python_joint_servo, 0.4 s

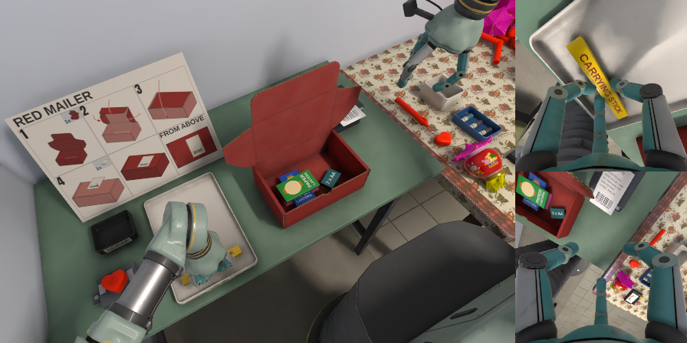R joints 126 45 -102 98 -98 107 -73, 493 -214 254, 15 15 -98, 5 -99 -15, 74, tips 0 -45 146, 38 23 146, -38 23 146. L joints 96 69 -99 118 -123 104 20, 408 356 18, 0 0 -100, 100 5 0, 20, tips 0 23 146, 12 -10 143, -12 -10 143. Torso joints 239. Base. Camera 163 302 707, 52 -19 -83, -45 -89 -8
right.servo_j([2.201, 0.778, -1.778, 1.713, -1.716, 1.860, -1.275])
right.gripper.move(0.074)
right.move_thumb(0.000, -0.045, 0.146)
right.move_index(0.038, 0.023, 0.146)
right.move_middle(-0.038, 0.023, 0.146)
left.servo_j([1.671, 1.197, -1.722, 2.063, -2.141, 1.815, 0.344])
left.gripper.move(0.020)
left.move_thumb(0.000, 0.023, 0.146)
left.move_index(0.012, -0.010, 0.143)
left.move_middle(-0.012, -0.010, 0.143)
torso.move(0.239)
base.move(0.000, 0.000, 0.000)

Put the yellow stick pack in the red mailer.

right.move_thumb(0.000, -0.046, 0.146)
right.move_index(0.038, 0.022, 0.146)
right.move_middle(-0.039, 0.023, 0.146)
left.servo_j([1.696, 1.197, -1.717, 2.063, -2.133, 1.844, 0.330])
left.gripper.move(0.005)
left.move_thumb(0.000, 0.012, 0.142)
left.move_index(0.007, -0.004, 0.140)
left.move_middle(-0.008, -0.004, 0.140)
